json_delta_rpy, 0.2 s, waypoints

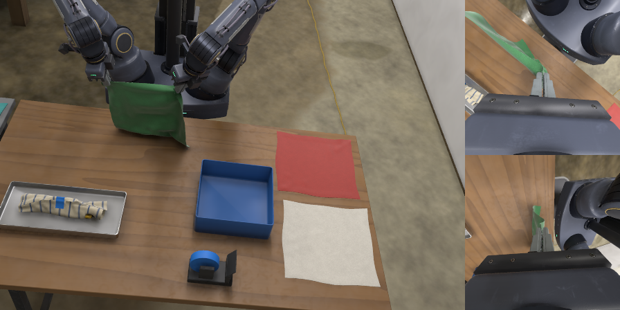R 337 -169 243, -29 14 -95, -96 -3 28, 2. L 336 58 246, -29 -30 -91, -57 82 -9, 3. Base. Camera 1541 140 1248, -68 7 -73, -3 99 12

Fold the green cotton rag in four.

{"right": {"position": {"x": 29.5, "y": 0.5, "z": -13.7}, "rotation": {"roll": -0.2, "pitch": 1.8, "yaw": 0.0}, "grip": 0.01}, "left": {"position": {"x": 29.9, "y": 0.1, "z": -13.6}, "rotation": {"roll": -0.2, "pitch": 1.9, "yaw": 0.0}, "grip": 0.00}, "base": {"forward": 0.0, "left": 0.1, "turn_left": 0.0}}
